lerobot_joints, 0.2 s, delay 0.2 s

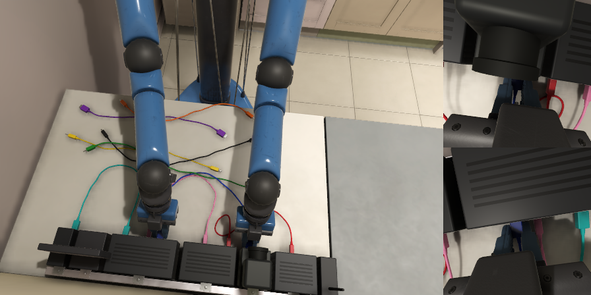R joints -15 46 46 -6 -69 16, 746 -54 40, 41 0 -91, 2 -100 0, 18. L joints -2 39 58 -1 -73 3, 743 192 41, 41 0 -91, 0 -100 0, 18. Torso joints 683. Base. Camera 850 99 888, -41 -1 -91, -11 99 3
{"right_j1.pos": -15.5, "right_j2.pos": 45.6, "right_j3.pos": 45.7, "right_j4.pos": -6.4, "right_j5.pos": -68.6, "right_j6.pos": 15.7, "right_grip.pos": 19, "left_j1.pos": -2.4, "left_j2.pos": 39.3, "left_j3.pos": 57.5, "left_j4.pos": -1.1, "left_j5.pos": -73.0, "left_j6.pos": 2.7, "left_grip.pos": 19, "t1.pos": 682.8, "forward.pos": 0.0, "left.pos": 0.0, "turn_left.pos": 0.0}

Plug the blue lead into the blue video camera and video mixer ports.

{"right_j1.pos": -15.9, "right_j2.pos": 41.0, "right_j3.pos": 54.8, "right_j4.pos": -7.0, "right_j5.pos": -71.1, "right_j6.pos": 16.2, "right_grip.pos": 0, "left_j1.pos": -2.5, "left_j2.pos": 35.6, "left_j3.pos": 64.8, "left_j4.pos": -1.2, "left_j5.pos": -74.7, "left_j6.pos": 3.1, "left_grip.pos": 0, "t1.pos": 683.0, "forward.pos": 2.8, "left.pos": 0.1, "turn_left.pos": 0.0}
